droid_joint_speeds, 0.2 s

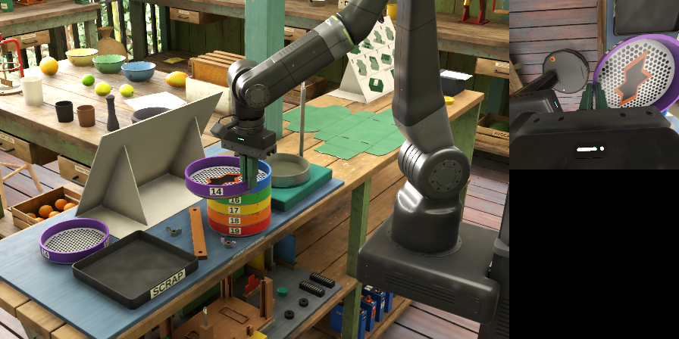R joints -44 21 100 0 59 138, 385 222 214, -1 -1 -100, 100 -7 -1, 4. Torso joints 528. Camera -261 1218 796, 49 -77 -42, -84 -54 0

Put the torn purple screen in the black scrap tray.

[-0.17, 0.51, -0.51, 0.00, 0.00, 0.17, 1.00, 0.000]
